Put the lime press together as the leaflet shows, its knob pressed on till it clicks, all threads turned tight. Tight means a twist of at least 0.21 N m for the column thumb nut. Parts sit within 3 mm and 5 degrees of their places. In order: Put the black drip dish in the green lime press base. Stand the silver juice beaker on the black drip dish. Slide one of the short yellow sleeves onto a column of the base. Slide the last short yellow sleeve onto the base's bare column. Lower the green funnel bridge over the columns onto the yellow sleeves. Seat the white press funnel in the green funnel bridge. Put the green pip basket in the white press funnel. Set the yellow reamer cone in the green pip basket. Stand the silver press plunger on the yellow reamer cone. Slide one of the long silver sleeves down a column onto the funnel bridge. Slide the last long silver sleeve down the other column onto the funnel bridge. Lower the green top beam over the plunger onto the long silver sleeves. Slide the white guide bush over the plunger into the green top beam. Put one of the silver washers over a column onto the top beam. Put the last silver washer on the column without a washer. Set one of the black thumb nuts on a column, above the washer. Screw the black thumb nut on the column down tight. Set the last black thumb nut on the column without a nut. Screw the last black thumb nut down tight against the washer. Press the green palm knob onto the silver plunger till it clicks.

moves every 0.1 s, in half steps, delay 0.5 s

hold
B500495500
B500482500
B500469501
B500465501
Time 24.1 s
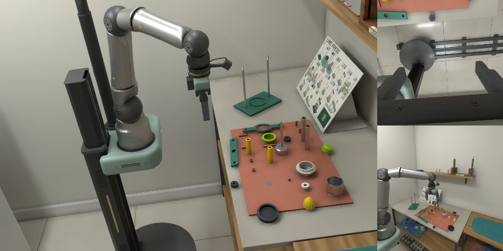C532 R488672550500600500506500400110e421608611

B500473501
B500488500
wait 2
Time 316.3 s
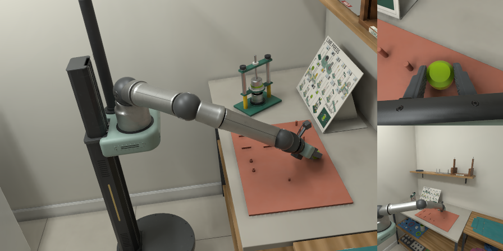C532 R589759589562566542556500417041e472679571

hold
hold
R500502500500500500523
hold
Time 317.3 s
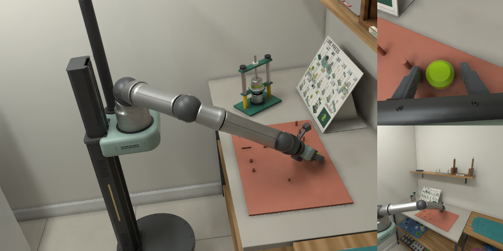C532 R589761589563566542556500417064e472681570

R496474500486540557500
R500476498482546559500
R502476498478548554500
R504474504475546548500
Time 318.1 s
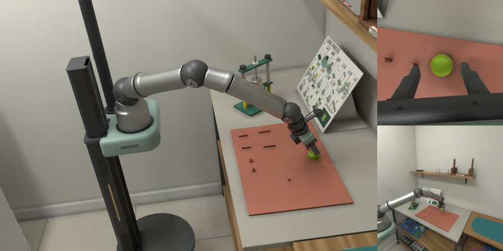C532 R586750586538591518525509404064e482658591

hold
hold
R502526502
R504552502
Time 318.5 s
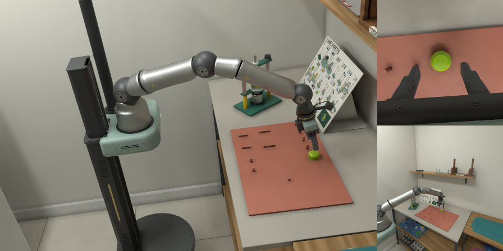C532 R586747587521598501504500400064e492659609

R506562502
R504552500
R504538500
R504524500
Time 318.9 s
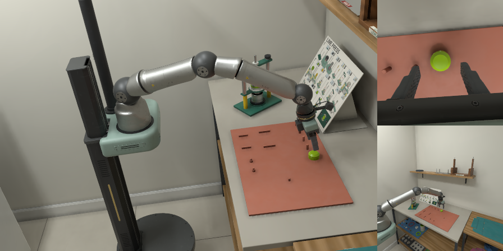C532 R587747587521598501504500400064e492659609

R500512502
hold
hold
hold
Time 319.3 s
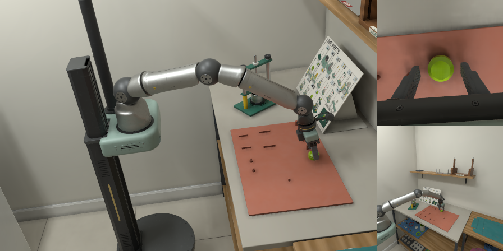C532 R587759587520598501504500400064e494667609

R500500500500500500460
R500500500500500500460
R500500500500500500460
R500500500500500500490
R500494500500500500490
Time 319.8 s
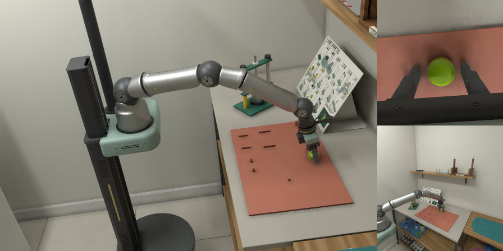C532 R588762588521598501504500400064e495669609

R500470502500500500490
R497440508
R488414533
R480402559
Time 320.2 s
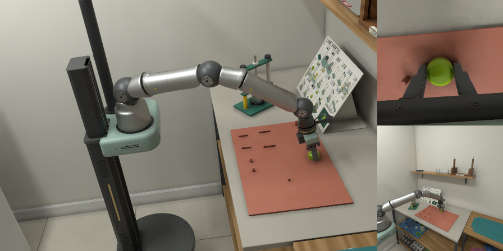C532 R588762588521598501504500400041e495669609

R471404580
R466412591
R464418597
R465422601
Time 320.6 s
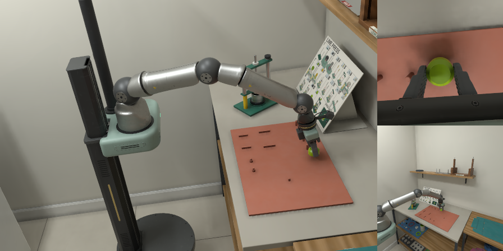C532 R587755588521598501504500400041e494664609

R465426603
R463426605
R463426605
R465426605500498500500
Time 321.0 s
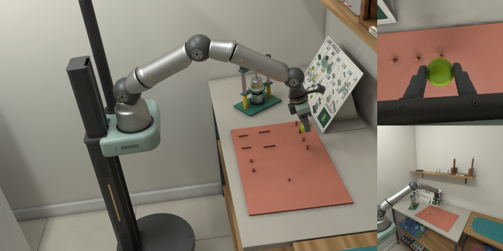C532 R582734605521598501504500400041e487643618

R467426604e458460537
R465426605
R465428605
R465432607
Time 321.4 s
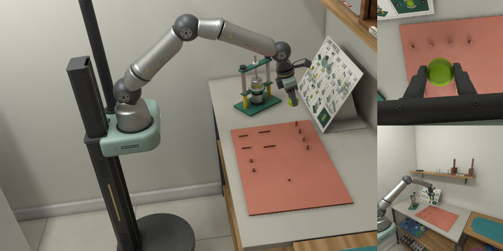C532 R574718627521598501504500400041e477627630

R465438609
R464446613502498500500
R460462617
R458480619
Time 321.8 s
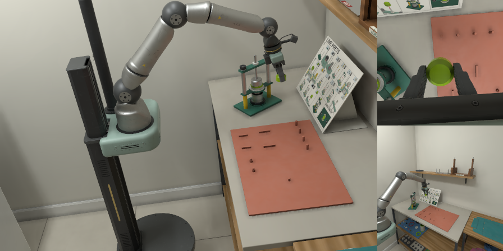C532 R566701650521598501504500400041e468618639

R460506613
R465526599
R476538566
R488540535
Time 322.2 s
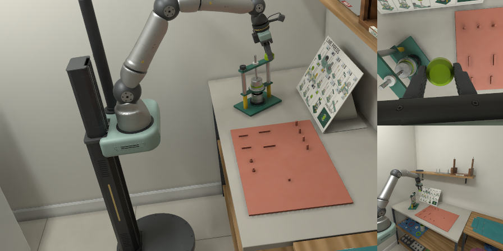C532 R558687674521598501505500400041e461613648

R497526512
hold
hold
hold
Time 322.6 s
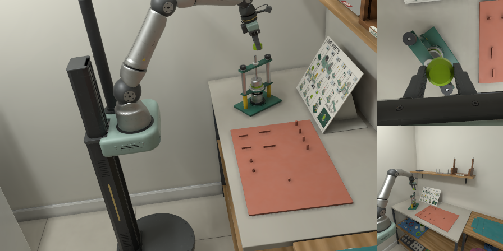C532 R550687699521598501505500400041e458613657

hold
R500502500
R500508498
R500512498498500502500
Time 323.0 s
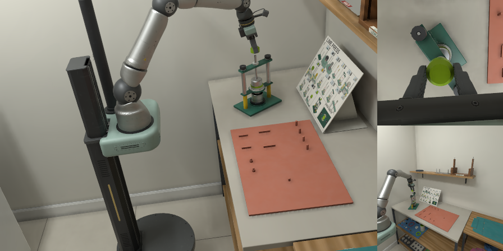C532 R548693703521598502505500400041e459614660

R498512498
R498510500
R500510500
R500512500
R500512500
R500510500
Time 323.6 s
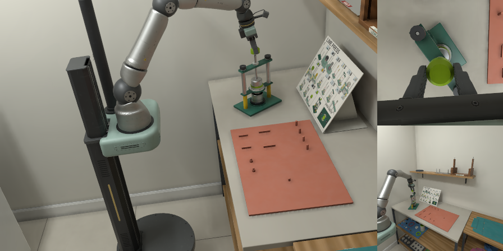C532 R548694703521598501505500400041e459615660

R500510500
R500510500
R500510500
R500510500
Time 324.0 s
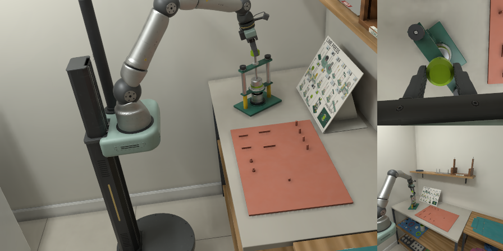C532 R548697703520598501505500400041e460615660

R500512500
R500514500
hold
R500512498
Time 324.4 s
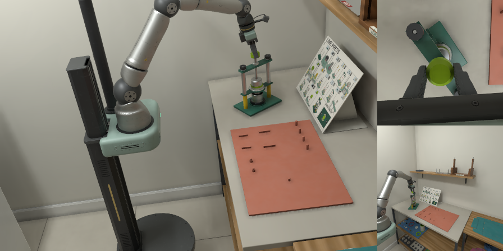C532 R548699703520598501505500400041e460615660

hold
hold
R502500500500500500500
hold
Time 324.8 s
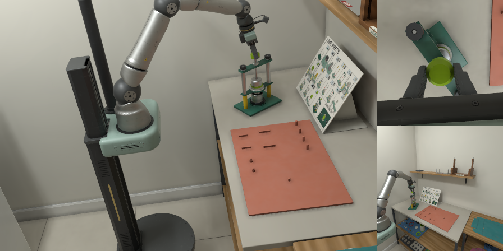C532 R548700703521598501505500400041e460615660

hold
R500500500
R500500500500500500539
hold
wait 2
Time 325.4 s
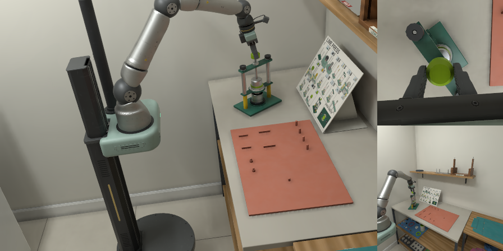C532 R548700703521598501506500400041e460616660

hold
R500486500
R498464498500500502500
R487448485500500504500
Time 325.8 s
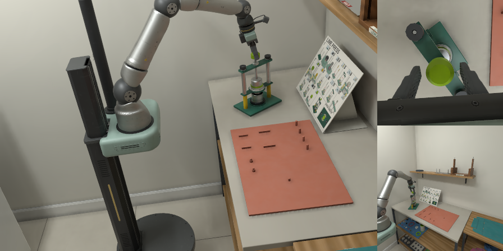C532 R548700703521598501506500400077e460616660

R472446466499500508500
R450456439499500512500
R430468417499500518500
R418482407499500520500
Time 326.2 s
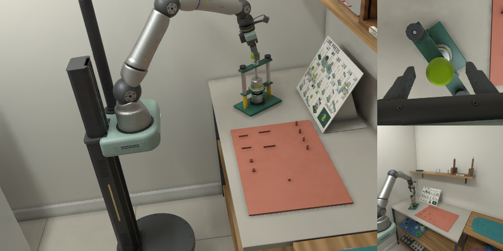C532 R548699703521598501506500400080e460615660

R416496408497500520500
R427504423499500516500
R446506444499500512500
R468504468
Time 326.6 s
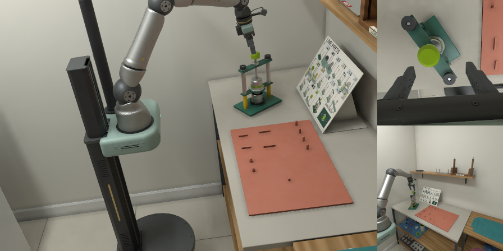C532 R542688696515599501506500400080e454610655

hold
R498502498
hold
hold
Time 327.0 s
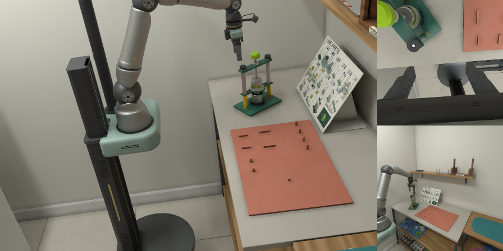C532 R525686677502600500506500400080e441603647

hold
hold
hold
hold
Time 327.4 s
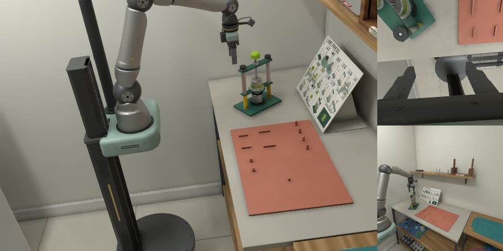C532 R520687672500600500506500400080e438602646

hold
hold
hold
hold
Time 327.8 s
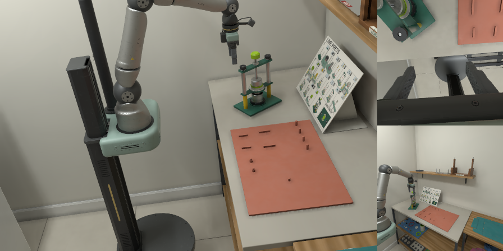C532 R520687672499600500506500400080e438602646

hold
hold
hold
hold
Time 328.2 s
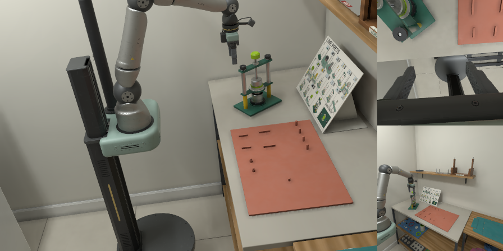C532 R520687672499600500506500400080e438602646

done
